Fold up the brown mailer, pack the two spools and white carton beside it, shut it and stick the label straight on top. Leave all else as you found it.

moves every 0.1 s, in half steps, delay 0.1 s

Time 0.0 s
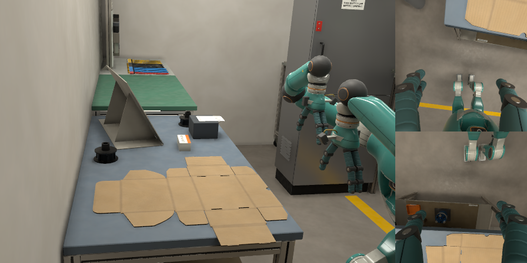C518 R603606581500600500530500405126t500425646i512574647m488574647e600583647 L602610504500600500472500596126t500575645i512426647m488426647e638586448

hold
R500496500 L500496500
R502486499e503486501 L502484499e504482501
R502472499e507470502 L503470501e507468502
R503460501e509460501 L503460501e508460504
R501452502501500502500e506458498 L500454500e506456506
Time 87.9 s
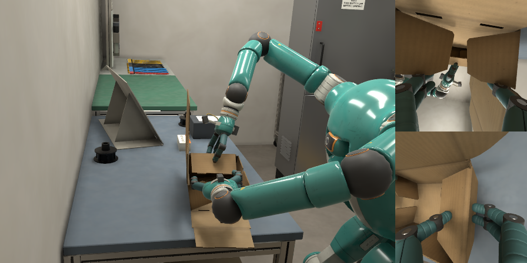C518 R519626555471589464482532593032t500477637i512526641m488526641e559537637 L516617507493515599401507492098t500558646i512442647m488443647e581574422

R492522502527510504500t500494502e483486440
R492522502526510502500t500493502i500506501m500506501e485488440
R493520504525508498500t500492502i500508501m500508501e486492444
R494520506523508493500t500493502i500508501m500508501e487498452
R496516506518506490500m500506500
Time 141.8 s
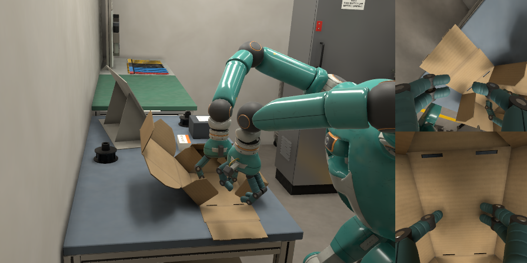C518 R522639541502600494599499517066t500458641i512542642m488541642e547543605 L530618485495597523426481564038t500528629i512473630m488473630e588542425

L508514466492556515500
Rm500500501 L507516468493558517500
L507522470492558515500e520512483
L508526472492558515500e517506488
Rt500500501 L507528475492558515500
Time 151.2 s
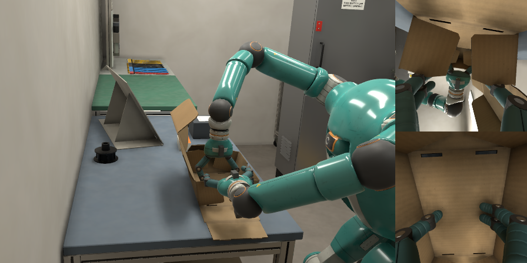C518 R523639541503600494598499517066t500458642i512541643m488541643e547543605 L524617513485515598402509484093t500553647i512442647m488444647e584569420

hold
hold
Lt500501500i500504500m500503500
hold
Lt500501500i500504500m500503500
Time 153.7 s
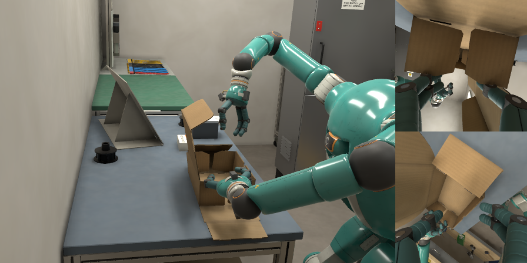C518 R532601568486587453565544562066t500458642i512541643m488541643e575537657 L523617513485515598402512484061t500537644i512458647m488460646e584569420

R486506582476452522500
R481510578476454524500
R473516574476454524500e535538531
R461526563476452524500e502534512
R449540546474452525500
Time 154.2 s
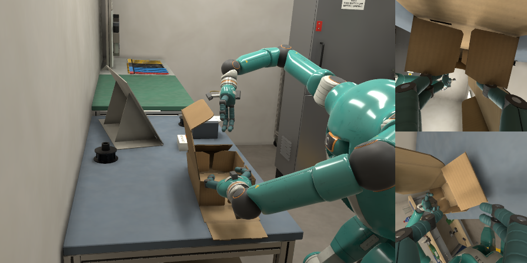C518 R527603589493571429523570568066t500458642i512541643m488541643e591551673 L523617513485515598402512484061t500537644i512458647m488460646e584569420

R440550521474452525500
R438556503476454524500
R459564490486470515500
R485570480496490506500
R503562463
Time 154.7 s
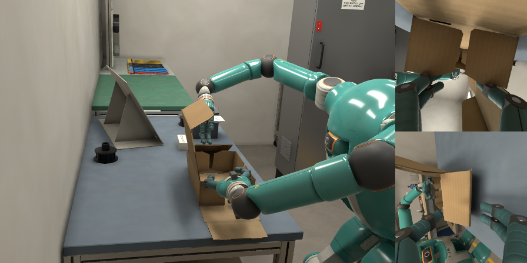C518 R515617592510555417487583554066t500458642i512541643m488541643e577562668 L523618513485515598402512484060t500537644i512458647m488460646e584569420

R508548451
R504528465
hold
hold
hold
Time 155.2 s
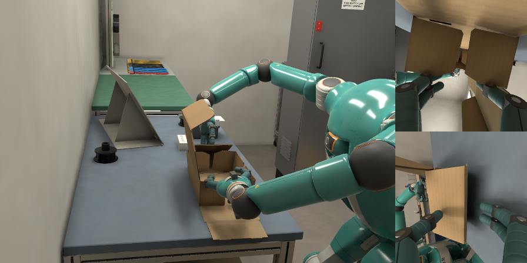C518 R517626584509555417487583554066t500458642i512541643m488541643e573566666 L523618513485515598402512484060t500537644i512458647m488460646e584569420

R500504481501500502500
R504506461503500503500
R507500456506500504500
R506494460507500508500e493480492 Le498508501
R507484462512502513500
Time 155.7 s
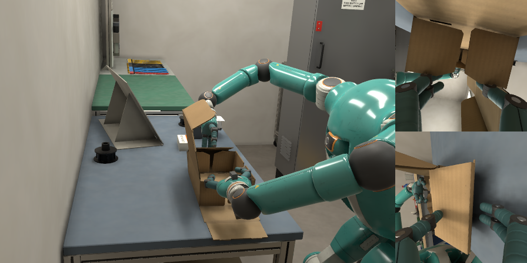C518 R518626577507558419484581556066t500458642i512541643m488541643e571566664 L523618513485515598402512484060t500536644i512459647m488460646e584569420

R509476462519504515500
R509478462524504517500
R507482458529506518500
R508486453534508521500
R507490456534508521500
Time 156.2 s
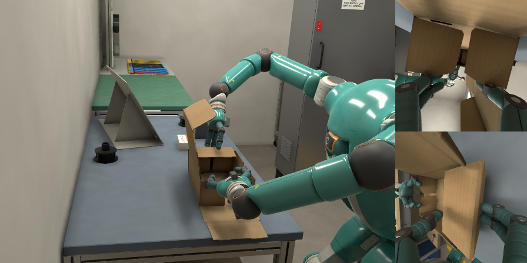C518 R520621566494574433475563573066t500458642i512542643m488541643e570555661 L523618513486515598402512484059t500536644i512459647m488460646e584569420

R504494472521506512500
Ri500498499m500499499
L497520499
R497504499500500500500i500496499m500497499
hold
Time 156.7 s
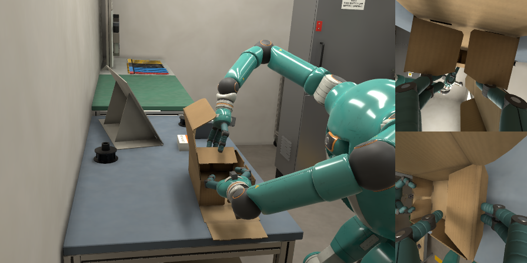C518 R521620562486582444473551582067t500458642i512543642m488543642e567546654 L523618513485515598402512484059t500536644i512459647m488460646e584569420

Ri500496500m500497500
Rt500500499m500497500
R497510497505502503500t500502499i500497500
R496520495513506508500t500505500i500494500m500494500e490476474
R496526493519508513500t500505500e486466463
R494526494521508512500e482470457
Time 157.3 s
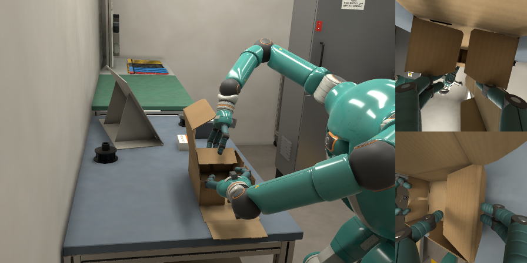C518 R521622562482584449473546585065t500460641i512542642m488541642e566543652 L523618513485515598402512484059t500536644i512459647m488460646e584569420

R494524496522508510500e482472455
R492522496522508510500t500502500
R493520498521510508500t500503499i500496499m500496499
R492520501523510507500t500503499i500495499m500496499
R492520501523510505500t500503499m500496499
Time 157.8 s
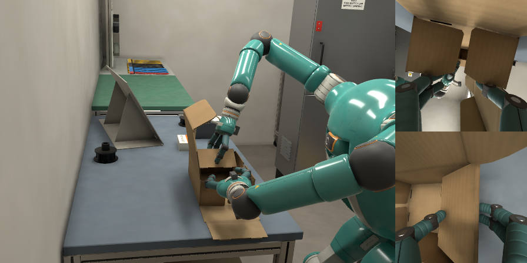C518 R520627561471589466475527593057t500464641i512538642m488538642e561536640 L523618513486514598402512484059t500536644i512459647m488460646e584569420

R492516501522508503500t500503499i500496499m500496499
R494514502521508500500t500504499
R495512504521508493500t500501499i500499499m500499499
R495510504517506493500t500497500i500502500m500503500
Rm500503500
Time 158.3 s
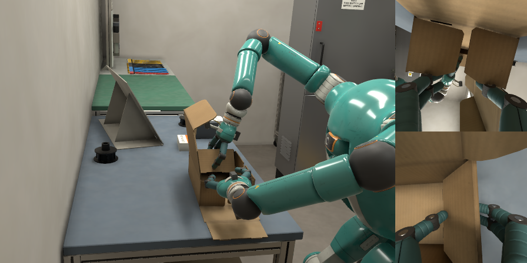C518 R519631562467594489483505598048t500468640i512533641m488533641e557534628 L523618513486514598402512484059t500536644i512459647m488460646e584569420

Ri500502500
hold
R497502499
hold
Rt500500499i500500499m500500499
R496502499
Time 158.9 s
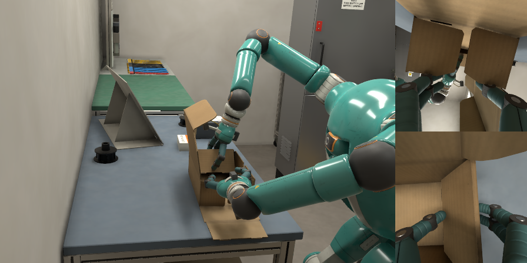C518 R519632562469595493484502599054t500464640i512535641m488535640e556534626 L523618513486514598402512484059t500536644i512459647m488460646e584569420

hold
R497502499m500500499
R497502499i500500499
Rt500501499m500499499
hold
Ri500499499m500499499
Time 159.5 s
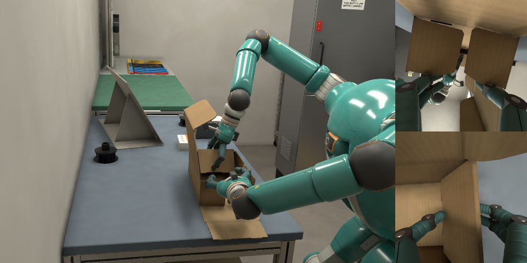C518 R519632562469595493484502599052t500465638i512534638m488534638e556534626 L523618513486514598402512484059t500536644i512459647m488460646e584569420

Rt500501499
Rt500501499i500499499
Rt500501499m500500499
Rt500501499i500500499
Rt500501499i500500499m500499499
Ri500500499m500499499
Rt500501499i500499499m500499499
Ri500499499
Rt500502499i500499499m500500499
Rt500502499i500500499m500500499
Rt500502499i500500499m500500499
Rt500501499i500500499m500500499
Rt500501499m500499499
Rt500501499i500499499m500499499
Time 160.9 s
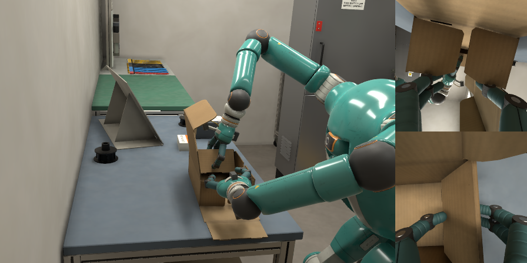C518 R519632562469595493484502599049t500467635i512532635m488532635e556534626 L523618513486514598402512484059t500536644i512459647m488460646e584569420

Rt500502499i500499499m500499499
Rt500502499i500499499
Rt500502499i500500499m500500499
Rt500501499i500500499m500500499
Rt500501498
Ri500499498m500499498
hold
Rt500501499
Ri500500499 Li500501499
Rt500502499m500500499 L498516501t500505500i500500499m500499500
Rt500502498i500499498m500499498 L499512503499498498500t500508501i500497500m500497500
Rt500503497i500497498m500497498 L499510504t500513502i500492501m500492501
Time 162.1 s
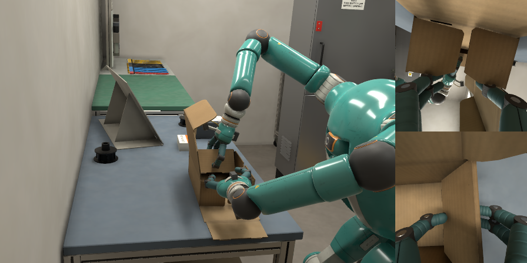C518 R519632562469595493484502599045t500468631i512530632m488530632e556534626 L523618513485515598402513484058t500536644i512460646m488460646e584569420

L497506505500498500500t500510502i500495501m500495501
Rt500504498i500496499m500496499 L497504505t500516500i500490500m500491500
Rt500504499i500496499m500496499 L499502504500498500500t500510500i500495500m500498500
Ri500496499m500496499 L500494506501498497500t500510499i500495500m500498500
Rt500504500i500495499m500495499 L500488506t500501500i500502500m500503500
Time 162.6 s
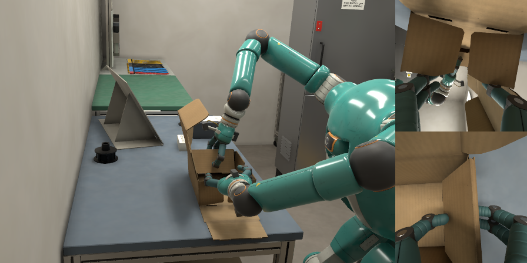C518 R518632562469595493484502599038t500472628i512528630m488528630e556534626 L524617515484515598402511482081t500550646i512451647m488452647e584569420

Rt500504500m500495499 L498482507t500493500i500503500m500503500
Rt500504499i500495499m500495499 L499478509499500498500t500482500i500510500m500510500
Rt500505499i500495499m500495499 L500476513490498495500t500475497i500516499m500515499
Rt500506499i500495499m500495499 L501478516477498493500t500499499i500504498m500504495
Rt500506498i500495498m500494498 L499476517470500493500t500504495i500502495m500500495
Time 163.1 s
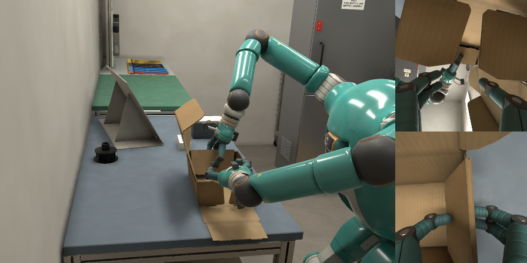C518 R518632562469595493484502599031t500475629i512523630m488523630e556534626 L524612517483518597403514481061t500538645i512458647m488460647e585565420

Rt500506498i500495499 L499476517468500491500t500505500i500500499m500498500
R500502500t500503499i500497500m500496500 L500478519467500489500t500504498i500498498m500497498e488418535
Rt500502500i500498500m500498500 L498480521468500491500t500498494i500502494m500502495e485412547
Rt500501500i500499500m500499500 L495492531463506503500t500493498i500505499m500505499
Rt500499500 L493508544455516517500t500501499i500500498m500500498
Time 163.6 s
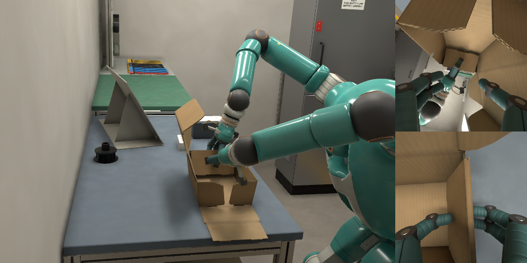C518 R518632562469595493484502599028t500477629i512522630m488522630e556534626 L524607522485544589404515477063t500541643i512461644m488461643e583545428

L490516554453524523500t500500499i500499500m500499500e458432593
Ri500499500m500499500 L489522556455524525500t500496500i500504498m500504498e461448594
Ri500501500 L487536563469516516500t500500497i500500497m500499498e456478585
Rm500500499 L488552573t500497500i500503499m500503499
L490572562501500502500t500504499i500497499m500497499
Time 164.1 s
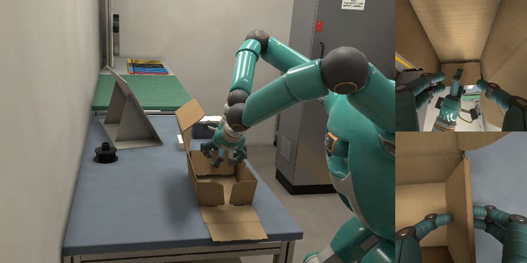C518 R518632562469595493484502599030t500475629i512522630m488522630e556534626 L521612536487574566401490492053t500536639i512465640m488465639e572530451

L493588544t500500501i500500499m500501500
Rm500500501 L495576537505500503500t500503498i500498499m500498499
L493554542
L493532544504500501500
L493516542m500499500
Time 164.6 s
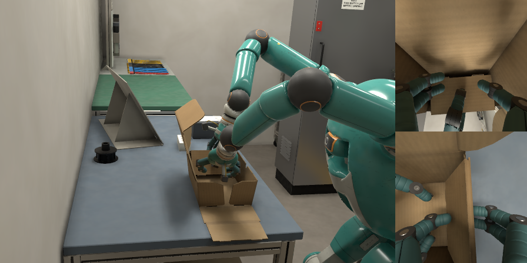C518 R518632562469595493484502599031t500475629i512523630m488523631e556534626 L519631550487573567401489492058t500538637i512463638m488463638e560544462

L495508525
Rt500499500i500502500m500502499 L499502511
hold
hold
R500496500486492488500 L499502504
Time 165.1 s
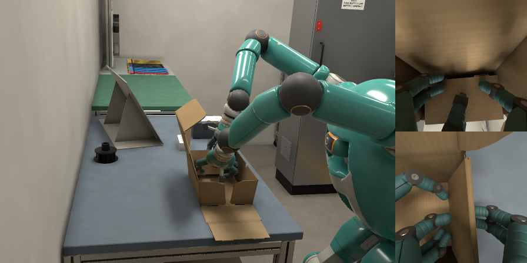C518 R518632562469595493484502599033t500475629i512525630m488525631e556534626 L518633556487572568401489492059t500539637i512463638m488462638e558547466

R500490500470486478500 L497504509
R499484503461486483500i500499500m500499500 L496506514m500500501
R503480501457486489500m500498500 L498506513t500500501
R504480499455486491500 L499504511
R501482497456488493500i500496499m500495499 L499502511
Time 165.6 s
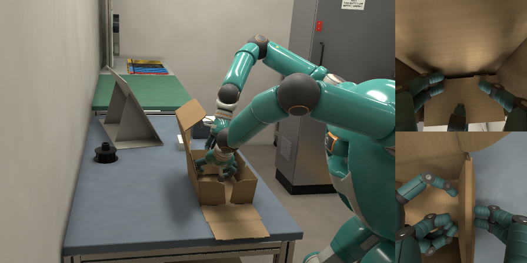C518 R519629562483592465476530592037t500474629i512528632m488528631e560541642 L518634558487572568401489492059t500539637i512463638m488462638e557547468

R501484496458490494500i500494498 L498500513t500500501m500500501
R503486495465490494500i500492498m500492498 L499498515
R503490489478492497500i500491497m500490497 L500496519
R503498484i500489497m500488497 L498492521
R506502479m500487496 L500490525
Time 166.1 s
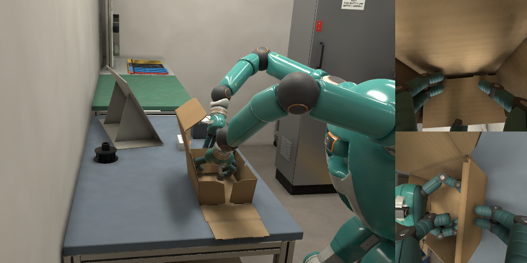C518 R519626563491578438472558577039t500474629i512531632m488531632e566553656 L517633559486572568401489492059t500538637i512463638m488462638e557547469

R507504477i500488497m500487497 L499486530
R509506474i500488497m500487497e489494487 L500484532
R508506472496498499500i500487498m500486498 L498482532m500501502
R509506470m500486498 L498484532
R509506468i500487499m500485499 L496482535t500502502
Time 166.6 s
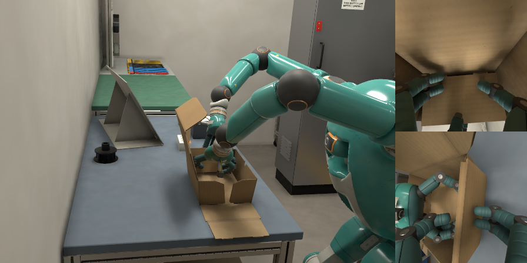C518 R518626563490577437472558576037t500474629i512528629m488529629e566553656 L517632560487573568401490492058t500537636i512463638m488462637e557545471

R511508467i500486499 L498482534t500503502
R510508465i500485499m500483499 L498482534m500501503
R512506465i500484498m500482498 L498486532t500505503
R512506465i500483497m500481497 L498488532
R512506465i500482497m500481497 L498488532t500506503m500500503
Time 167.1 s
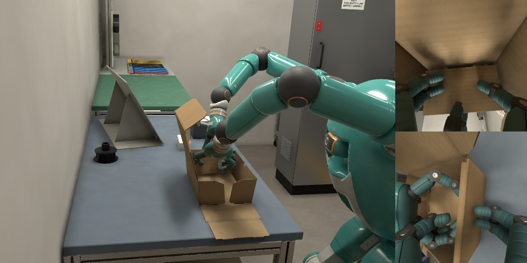C518 R518627563490577438472558576038t500474629i512529631m488529630e566553656 L517629561487573568401490492056t500536636i512463638m488462637e558544472

R512508465m500480497 L498486532
Ri500482497m500480497 Lt500507502
L498488532
R513506462i500483497m500481497
hold
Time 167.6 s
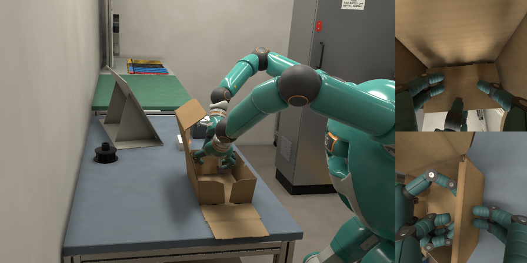C518 R518628564490578438472558577035t500474629i512526630m488526630e566553656 L517629561487573568401490492057t500537636i512463638m488463638e558543472

Lm500499503
Rm500482497
L498496532501500502500
hold
hold
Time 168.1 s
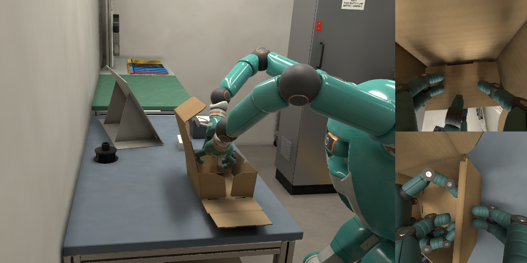C518 R518628564490577438472558577034t500474629i512525630m488526630e566553656 L517628562487572568401490492057t500537636i512463638m488463638e558542472

R513500469 L499502523t500506502m500498503
R512498473 L500508515
R512498477i500484496m500482496 L502514508
R511498482i500485495 L501518504
R510500484m500484495 L501526504
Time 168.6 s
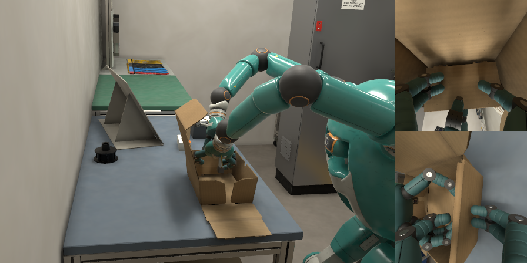C518 R518628563490577437471558576032t500474629i512524632m488524632e566554656 L517628561487572568401489492057t500537636i512463638m488463638e558543470

R508502485i500488494m500485494 L503532501m500497504
R508502485i500490495m500487494 L501532504
R508502485i500492495m500489494 L501528508t500503501m500497503
R509500482i500493496m500490495 L502522512t500502501m500497503
Ri500495497m500492496 Lt500501501
